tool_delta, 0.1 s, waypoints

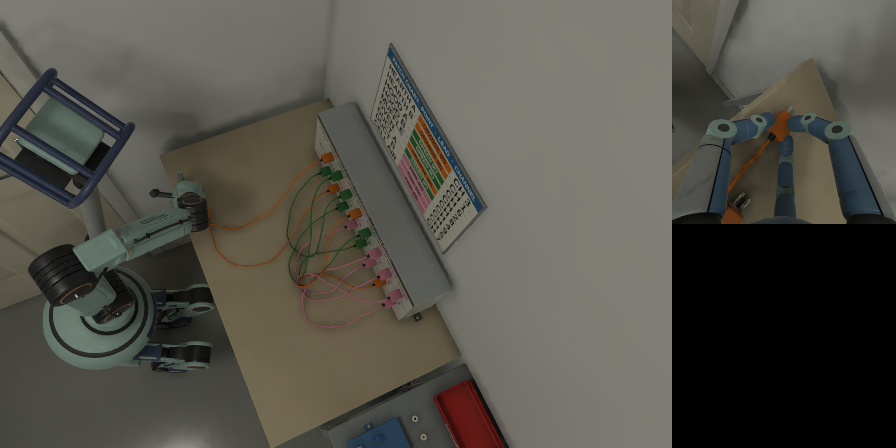R -336 1450 659, -30 71 64, 64 -35 68, 20, tips 0 -20 146, 11 6 143, -16 12 146. Base. Camera 1478, 8 93 35, 100 -8 0

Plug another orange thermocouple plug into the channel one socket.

R507504489500500500487t500507496i499499499m505493497 B501500500
